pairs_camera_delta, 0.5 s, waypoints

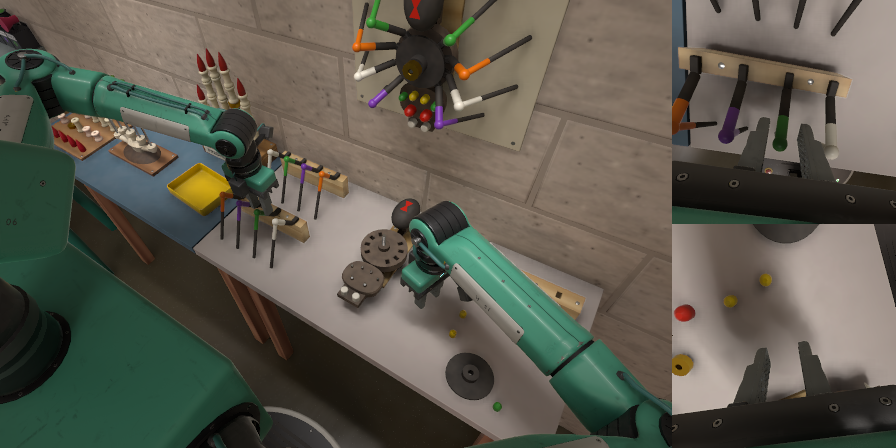R 180 142 817, 8 65 76, -79 50 -35, 30. L -169 -41 938, 10 61 78, 82 40 -42, 30. Base. Camera 801, -8 -64 -76

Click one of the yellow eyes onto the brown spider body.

R: position x=+79 y=+21 z=+12 rotation rx=-0.4 ry=-5.0 rz=-5.9 | L: position x=+0 y=+0 z=+0 rotation rx=+0.0 ry=+0.0 rz=+0.0 | base forward=+0 left=+0 turn_left=+0.0
